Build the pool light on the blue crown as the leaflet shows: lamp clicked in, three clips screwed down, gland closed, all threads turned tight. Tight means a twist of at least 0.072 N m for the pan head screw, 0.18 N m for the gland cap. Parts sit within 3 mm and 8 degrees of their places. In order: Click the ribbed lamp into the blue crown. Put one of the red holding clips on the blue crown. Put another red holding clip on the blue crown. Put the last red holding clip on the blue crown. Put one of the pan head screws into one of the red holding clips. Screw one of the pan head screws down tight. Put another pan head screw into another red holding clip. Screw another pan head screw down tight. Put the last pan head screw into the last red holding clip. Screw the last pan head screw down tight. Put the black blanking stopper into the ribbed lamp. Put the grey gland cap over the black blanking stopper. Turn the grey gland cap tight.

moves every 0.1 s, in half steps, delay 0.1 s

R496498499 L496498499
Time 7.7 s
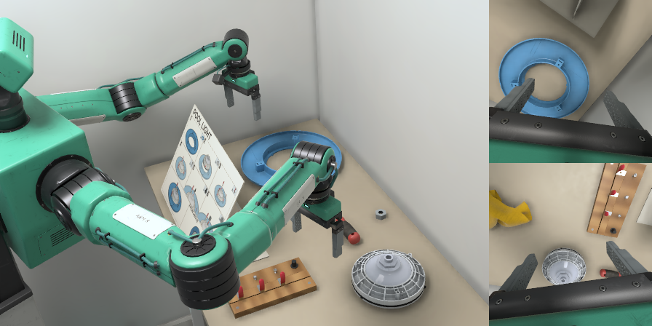C535 R513747511499600500435499576110e462684432 L473749660500600500435500576110e387731661

R496494499 L496496501
R495486497e502494501 L498488501e503486497
R495476497e502480501 L498476501e503474497
R494464498e504470501 L496464499e503462497
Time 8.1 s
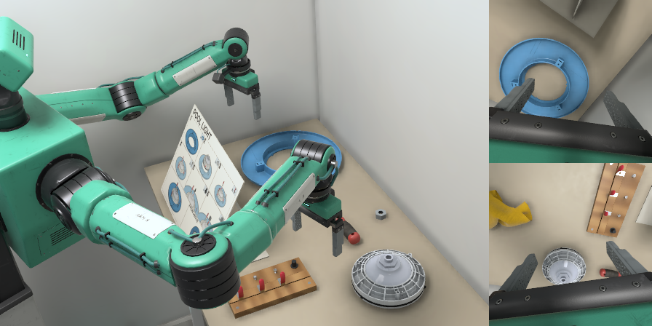C535 R513746511499600500435499576110e462684432 L474748660500600500435500576110e387730661

R494456498e504466501 L494456498e502456499
R496446499e504462501 L496448499e504450499
R496444499e502462501 L498444501e507448498
R496450499e504464501 L498450501e505454497
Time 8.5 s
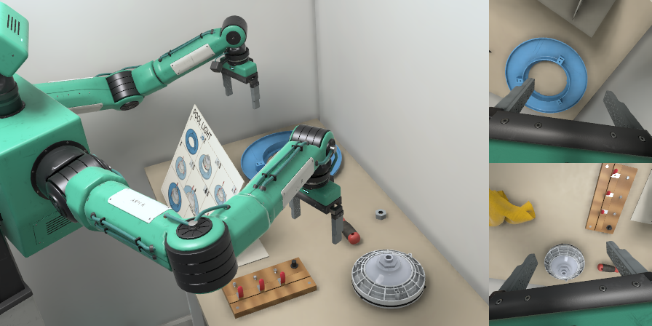C535 R513736511499600500435499576110e462675432 L473738660500600500435500576110e387722661

R497458497e504466501 L496458499e503458497
R497458497e504466501 L496460499e503458497
R496456499e504464501 L496456499e503456497
R494456498e504464501 L496456501e503456497
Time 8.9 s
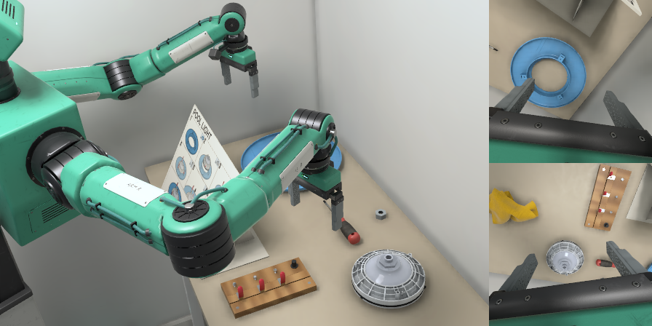C535 R513727511499600500435499576110e462667432 L473729660500600500435500576110e387713661

R494456498e504464501 L496456501e502454499
R494454498e504464501 L496456499e502454499
R494454498e504464501 L496454499e505454497
R496458499e504464501 L496458499e503456497
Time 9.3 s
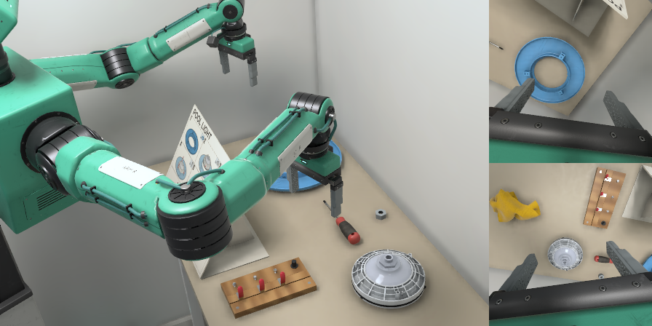C535 R513718511499600500435499576110e462658432 L473720660500600500435500576110e387704661

R497456497e504462501 L496456501e503454497
R495452497e504460501 L496454501e503452497
R494452498e504460501 L496452501e503450497
R494452498e503460503 L496452499e505450497
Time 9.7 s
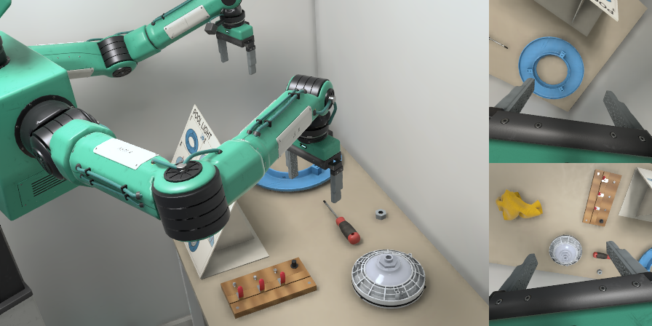C535 R513709511499600500435499576110e462648432 L473710660500600500435500576110e387694661

R494456498e504464501 L498456499e505454497
R496458499e504468501 L498458501e503456497
R496462499e504468501 L496462501e503458497
R497468497e504468501 L496468501e501462498
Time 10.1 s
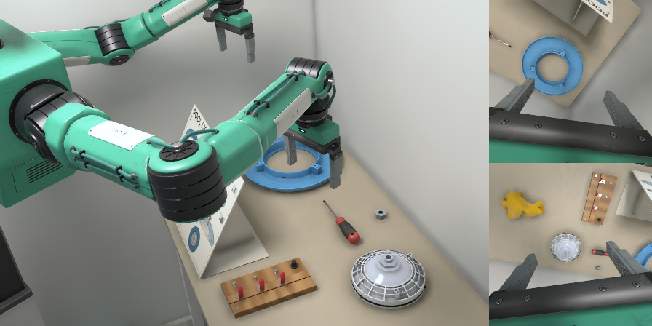C535 R513700511499600500435499576110e462639432 L473702660500600500435500576110e387685661

R495478497e504482501 L496480499e501474498
hold
R494496498
L496498501
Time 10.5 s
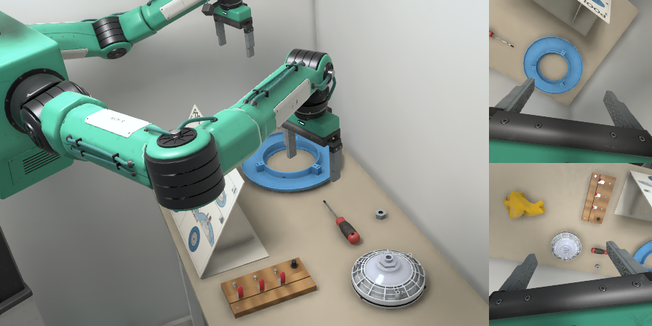C535 R513697511499600500435499576110e462634432 L473698660500600500435500576110e387680661

hold
hold
hold
L496498499501500498500
L501500496502502494500
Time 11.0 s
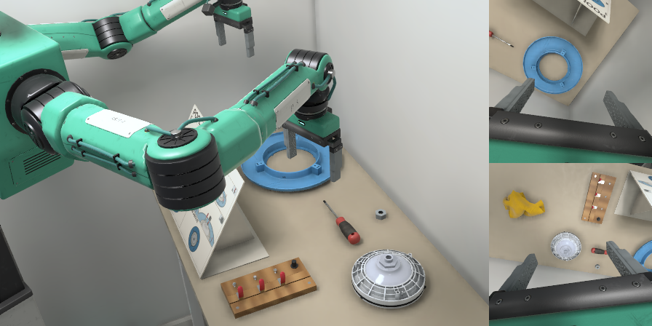C535 R513697511499600500435499576110e462634432 L473698660500600500435500576110e387680661

L504502491501506488500e489502510
L505502483501508480500e481508518
L503504474500510475500e473514524
L495500503500500500500
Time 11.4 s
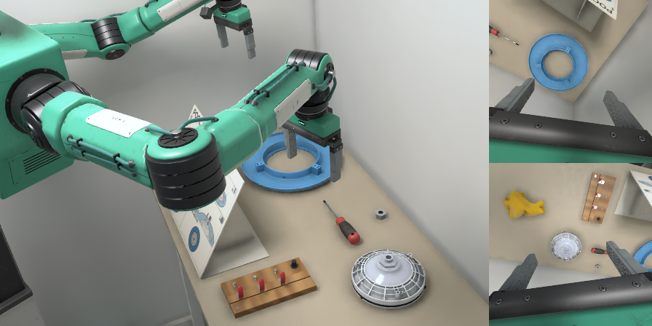C535 R513697510499600501435499576110e462634432 L475699658506600501437503578110e385681663

L498500501
hold
hold
hold
